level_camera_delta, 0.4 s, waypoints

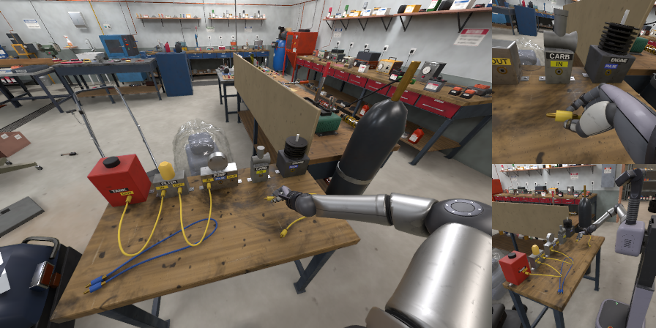R 111 552 441, -58 78 22, 36 1 93, 2, tips 6 30 104, 14 51 106, 6 38 52, -8 36 47. Base. Camera 614, 0 64 77, 100 0 0

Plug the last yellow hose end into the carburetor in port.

R489501539496558494498t510529486i504471485m500500500r500500500 B500500500
